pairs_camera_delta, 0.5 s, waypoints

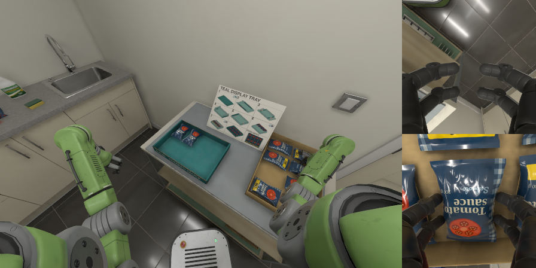R 575 209 752, 1 65 76, 60 -61 52, 73, tips 18 -44 147, 18 45 146, -18 46 146, -18 -45 146. L -430 175 646, 0 65 76, -100 7 -6, 24, tips 19 20 131, 18 -20 131, -18 -20 131, -18 19 130. Base. Camera 741, 0 -65 -76

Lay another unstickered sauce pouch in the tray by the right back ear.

R: grip=-21 thumb thumb_x=+0 thumb_y=+8 thumb_z=+0 index index_x=+0 index_y=-13 index_z=-1 middle middle_x=+0 middle_y=-14 middle_z=-1 ring ring_x=+0 ring_y=+12 ring_z=-1 | L: position x=+0 y=+0 z=+0 rotation rx=+0.0 ry=+0.1 rz=-0.1 grip=+1 thumb thumb_x=+0 thumb_y=+0 thumb_z=+0 index index_x=+0 index_y=+0 index_z=+0 middle middle_x=+0 middle_y=+0 middle_z=+0 ring ring_x=+0 ring_y=+0 ring_z=+1 | base forward=+0 left=+0 turn_left=+0.0
